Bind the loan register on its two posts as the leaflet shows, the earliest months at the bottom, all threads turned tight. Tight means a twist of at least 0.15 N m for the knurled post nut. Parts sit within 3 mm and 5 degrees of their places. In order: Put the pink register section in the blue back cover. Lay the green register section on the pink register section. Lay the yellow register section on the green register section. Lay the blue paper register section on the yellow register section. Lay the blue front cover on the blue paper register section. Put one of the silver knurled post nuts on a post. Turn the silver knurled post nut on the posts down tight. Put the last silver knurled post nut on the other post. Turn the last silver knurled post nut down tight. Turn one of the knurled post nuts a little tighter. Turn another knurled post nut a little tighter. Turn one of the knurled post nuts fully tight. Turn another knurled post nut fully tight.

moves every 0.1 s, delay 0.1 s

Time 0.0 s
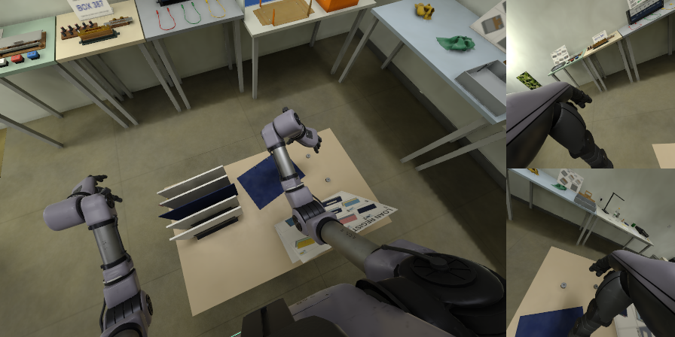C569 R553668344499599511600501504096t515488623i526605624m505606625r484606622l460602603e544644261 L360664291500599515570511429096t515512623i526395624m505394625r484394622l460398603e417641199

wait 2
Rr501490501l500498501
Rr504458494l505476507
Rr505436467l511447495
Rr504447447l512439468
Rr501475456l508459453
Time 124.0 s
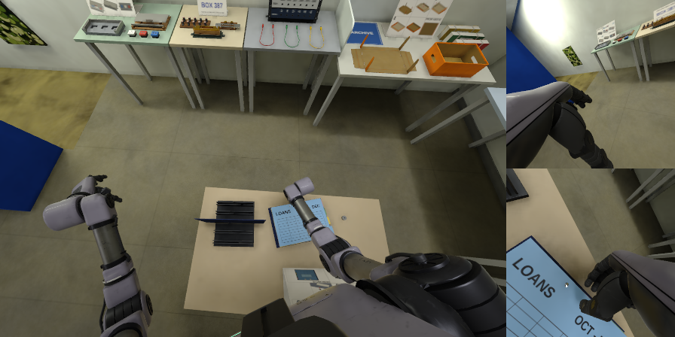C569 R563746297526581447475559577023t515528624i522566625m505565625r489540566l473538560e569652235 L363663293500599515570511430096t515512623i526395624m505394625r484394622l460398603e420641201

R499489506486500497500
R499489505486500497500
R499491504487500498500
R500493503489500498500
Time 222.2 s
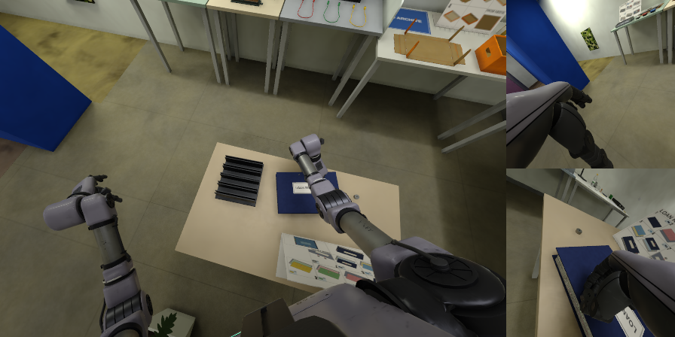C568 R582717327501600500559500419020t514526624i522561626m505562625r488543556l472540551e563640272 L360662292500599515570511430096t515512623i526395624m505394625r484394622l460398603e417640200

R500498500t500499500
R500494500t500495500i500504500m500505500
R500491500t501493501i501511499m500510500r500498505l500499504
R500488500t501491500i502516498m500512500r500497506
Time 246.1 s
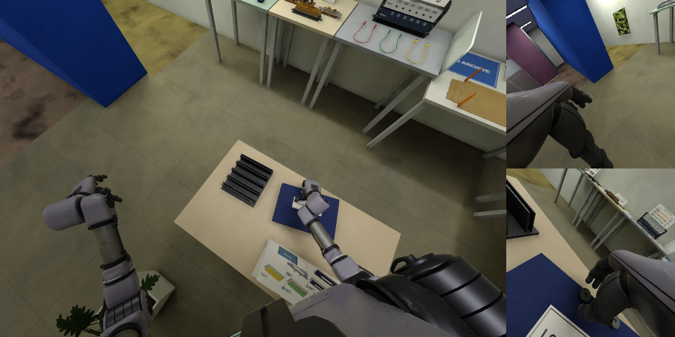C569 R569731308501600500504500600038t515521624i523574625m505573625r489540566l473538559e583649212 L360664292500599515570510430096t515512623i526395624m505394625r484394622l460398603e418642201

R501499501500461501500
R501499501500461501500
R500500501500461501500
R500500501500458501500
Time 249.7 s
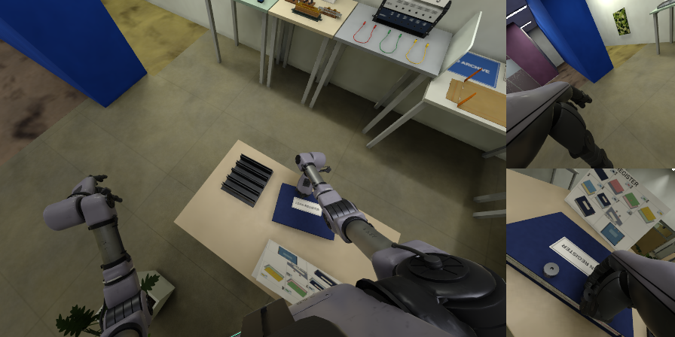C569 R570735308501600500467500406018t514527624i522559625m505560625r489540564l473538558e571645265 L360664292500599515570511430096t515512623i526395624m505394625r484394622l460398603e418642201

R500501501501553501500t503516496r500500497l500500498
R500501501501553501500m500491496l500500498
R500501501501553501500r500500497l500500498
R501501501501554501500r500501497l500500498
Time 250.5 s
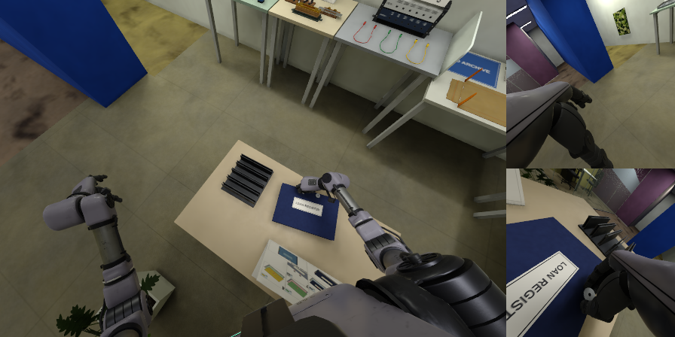C569 R569735308501600500407501536017t514528624i522560625m505560625r488541557l473538553e601644234 L360664292500599515570511430096t515512623i526395624m505394625r484394622l460398603e418642201

R502502499501551500500t504516496r500501499l500501499
R502502498501548500500
R502501497501544500500
R502501497501541499500r500501499l500501499
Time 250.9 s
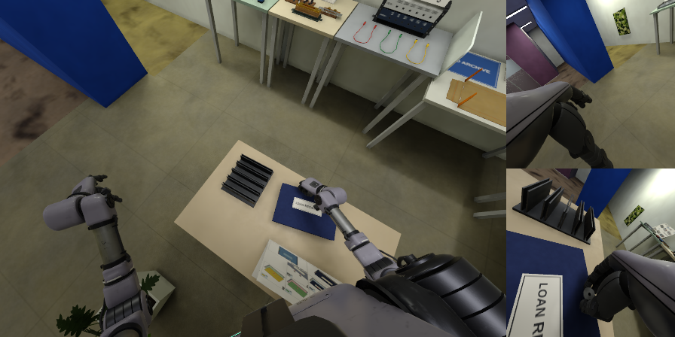C569 R569735309499600500451500587017t515529624i522561626m505560625r488542556l472539552e594647219 L360664292500599515570511430096t515512623i526395624m505394625r484394622l460398603e418642201

R501501497501540499500
R500501497501539499500
R500502497500541499500
R500502497500543499500
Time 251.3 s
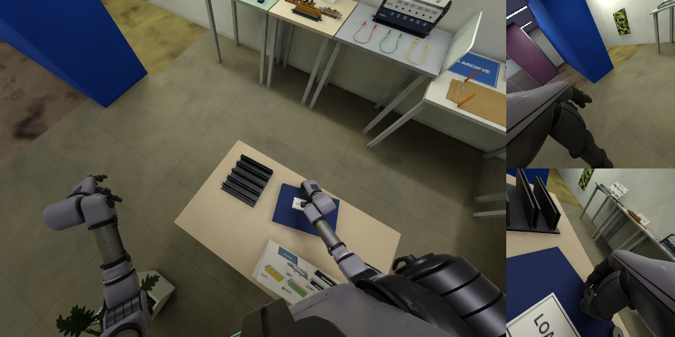C569 R569735309500600500505500600017t515529624i522561626m505560625r488543555l472540551e582649214 L360664292500599515570511430096t515512623i526395624m505394625r484394622l460398603e418642201

R500502497500547500500
R500502497500552500500
R500502497499554500500
R499501497499554499500
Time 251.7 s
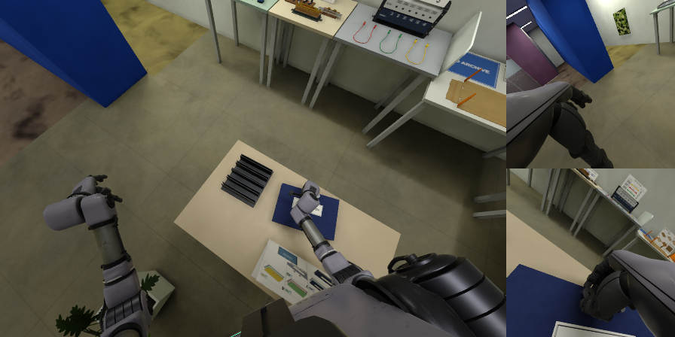C569 R570735309499600501568500573017t515529624i522561626m505560625r488543555l472540551e570652218 L360664292500599515571511430096t515512623i526395624m505394625r484394622l460398603e418642201

R499501497499555499500
R499501497499554499500t502514496i499487496
R499501496499554500500i499488496m500491496
R499502496499555500500
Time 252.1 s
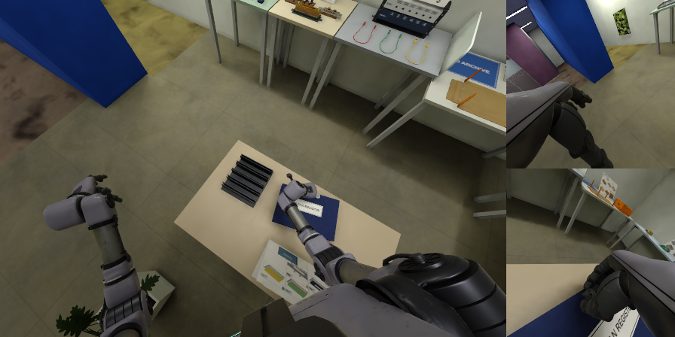C569 R570735309500600501599500515017t515529624i522560626m505561625r488543555l472540551e561653229 L360664292500599515570511430096t515512623i526395624m505394625r484394622l460398603e418642201

R498501498499555500500m500489495
R498501498499554501500
R497501498499550501500
R497501499499543501500
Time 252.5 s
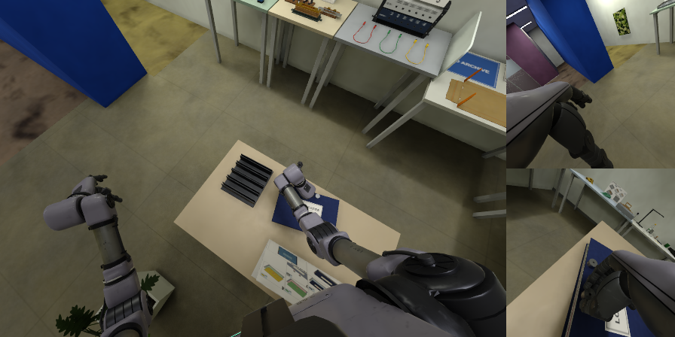C569 R570735308501600502577501436017t515528624i522559625m505561625r488543555l472540551e557650252 L361664292500599515571511430096t515512623i526395624m505394625r484394622l460398603e418642201

R496501499499529501500
R496501499499513501500
hold
hold
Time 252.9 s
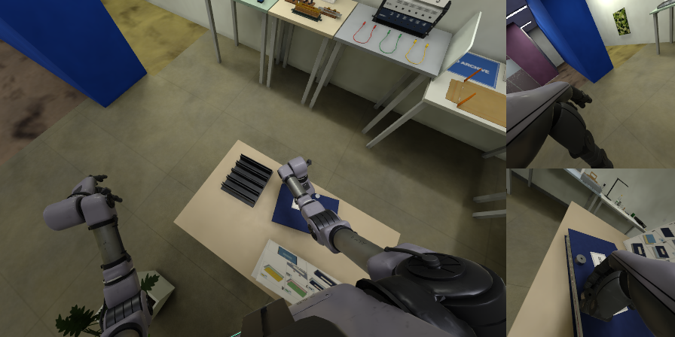C569 R570735308501600501558500419017t516528624i522559625m505560625r488543555l472540551e558649258 L361664292500599515571511430096t515512623i526395624m505394625r484394622l460398603e418642201

R499500500500500500500t501515495m500490496
hold
hold
R498500500
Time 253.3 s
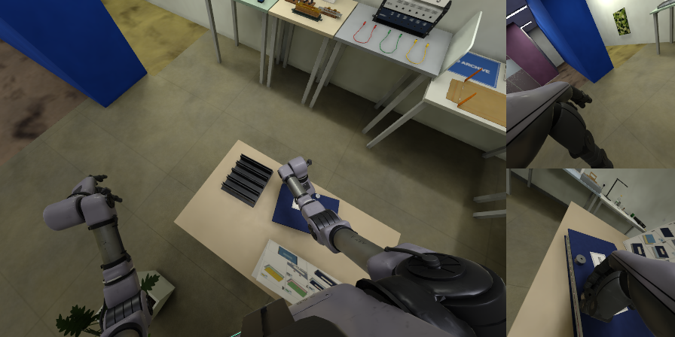C569 R570735308501600501558500419017t516528624i522559625m505560625r488543555l472540551e558649258 L360664292500599515570511430096t515512623i526395624m505394625r484394622l460398603e418642201

R500500500
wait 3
R497500500500499500500t500514497i500493498m500492497
R496500500500498501500t500506499i500497499m500497499
R495497500500493501500t500499500i500500499m500501500
R495493500500488501500i500500499
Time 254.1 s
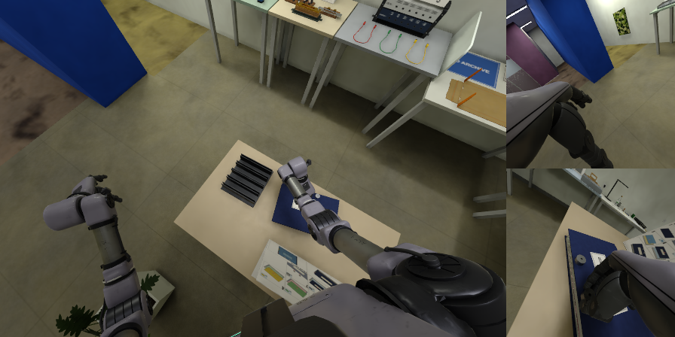C569 R570735308501600501560500420018t516528624i522560626m505561626r488543555l472540551e558649256 L361664292500599515570511430096t515512623i526395624m505394625r484394622l460398603e418642201

R496490500500484500500t500498500i500499500
R498490500500479500500i500498500m500501500
R499494500500466500500t500497500i500499500m500502500
R500498499500454500500t500494500i501506500m500507500r500499502l500499502
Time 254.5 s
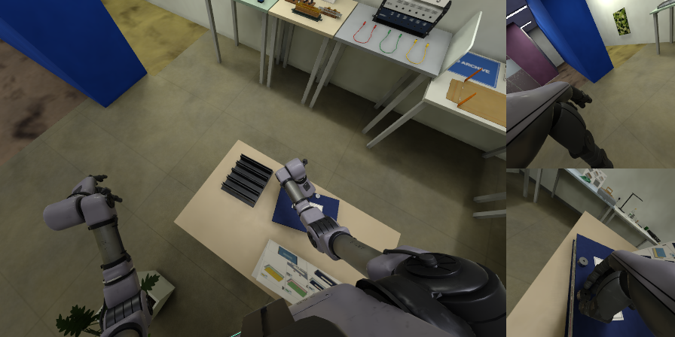C569 R569732308500600501576500435020t516526624i522561626m505561625r488543555l472540551e557651251 L360664292500599515570511430096t515512623i526395624m505394625r484394622l460398603e418642201

R500500499500448499500t500492500i501512500m500511500r500498506l500499504
R500500499500446499500r500497507l501498506
R500500500501446500500t499498500r500498507l500498505
R500500499501445500500t499501500r500499505l500499504
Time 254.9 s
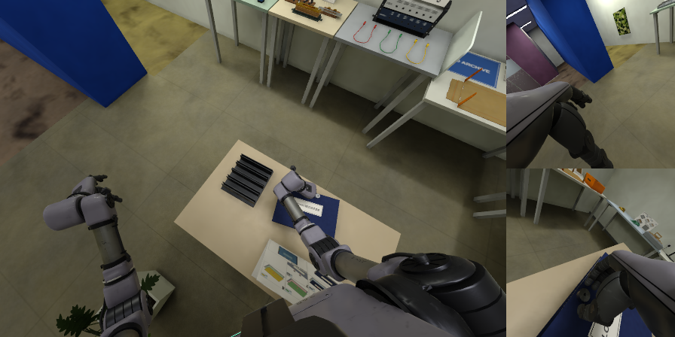C569 R569731308500600500600500508039t516519624i523572626m505572626r489540561l473538556e560653229 L360664292500599515570511430096t515512623i526395624m505394625r484394622l460398603e418642201

R501500499501445500500l500500503
R501500500501445500500r500500502l500500502
R501500500501444500500
R500500499501445500500
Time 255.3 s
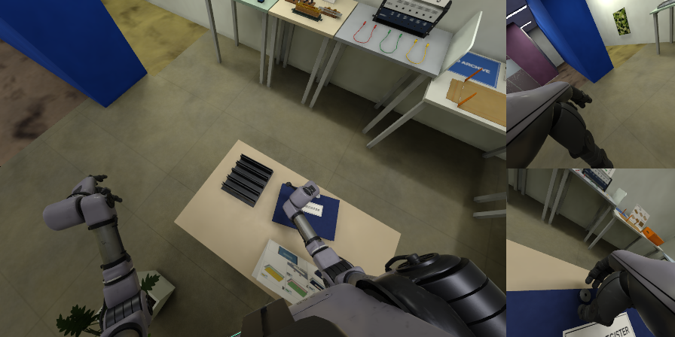C569 R569731308500600499572500569038t515520624i523573626m505573626r489540565l473538559e568652217 L360664292500599515570510430096t515512623i526395624m505394625r484394622l460398603e418642201

R500500499501448501500
R500499500501451501500
R501499501501456501500
R501499501500461500500
